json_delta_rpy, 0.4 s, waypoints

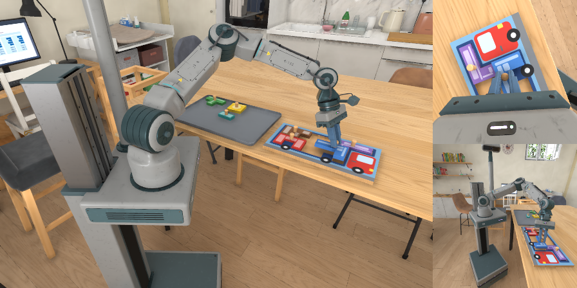R 650 156 58, 28 -29 -92, -76 -65 -2, 15. Base. Camera 272 -596 555, -4 83 -56, 100 3 -2

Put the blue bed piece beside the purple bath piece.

{"arm": {"position": {"x": -0.2, "y": -0.8, "z": -2.6}, "rotation": {"roll": 0.0, "pitch": -0.1, "yaw": 0.2}, "grip": 0.08}, "base": {"forward": 0.1, "left": 0.0, "turn_left": 0.0}}
